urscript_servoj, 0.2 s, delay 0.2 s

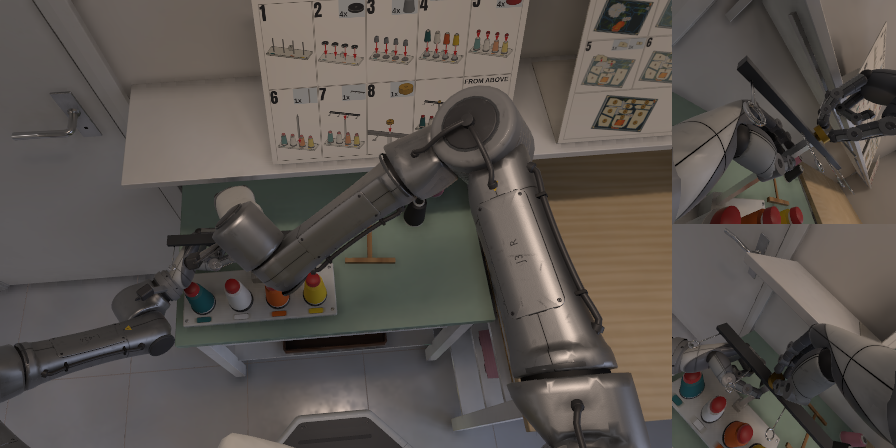R joints 93 19 -106 110 40 -68 116, 543 147 1017, -1 1 -100, 97 26 0, 8, tips 17 38 133, 25 62 134, 7 63 133, -11 44 69. L joints 34 58 -87 99 66 41 76, 545 155 936, 0 -100 0, -100 0 -1, 6, tips 16 -37 134, 26 -59 135, 7 -59 134, -11 -47 60. Torso joints 851. Base. Camera 151 -5 1884, 41 -3 -91, -8 -100 0
servoj([1.6255, 0.3270, -1.8511, 1.9277, 0.7044, -1.1807, 2.0227]) # right
rq_move(235) # right
set_thumb([0.017, 0.038, 0.133]) # right
set_index([0.025, 0.062, 0.134]) # right
set_middle([0.007, 0.063, 0.133]) # right
set_ring([-0.011, 0.044, 0.069]) # right
servoj([0.6004, 1.0052, -1.5260, 1.7300, 1.1452, 0.7165, 1.3257]) # left
rq_move(239) # left
set_thumb([0.016, -0.037, 0.134]) # left
set_index([0.026, -0.059, 0.135]) # left
set_middle([0.007, -0.059, 0.134]) # left
set_ring([-0.011, -0.047, 0.060]) # left
set_torso([0.851])
set_base([0.000, 0.000, 0.0000])

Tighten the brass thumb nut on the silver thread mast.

servoj([1.6002, 0.0775, -1.6949, 1.6526, 1.1748, -1.7170, 2.6493]) # right
rq_move(255) # right
set_thumb([0.018, 0.048, 0.130]) # right
set_index([0.024, 0.058, 0.133]) # right
set_middle([0.007, 0.060, 0.133]) # right
set_ring([-0.011, 0.044, 0.064]) # right
servoj([0.6006, 1.0001, -1.5273, 1.7232, 1.1456, 0.7174, 1.3262]) # left
rq_move(255) # left
set_thumb([0.009, -0.062, 0.124]) # left
set_index([0.024, -0.049, 0.131]) # left
set_middle([0.006, -0.045, 0.126]) # left
set_torso([0.852])
set_base([0.000, 0.000, -0.0006])
